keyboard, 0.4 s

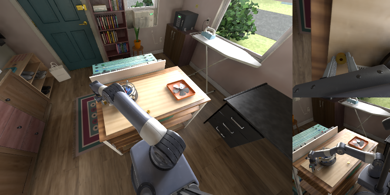R -393 767 537, 0 100 0, 67 0 74, 28. Base. Head -22 52. Camera 796, 0 79 62, 100 0 0

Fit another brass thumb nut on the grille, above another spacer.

> r17 x8
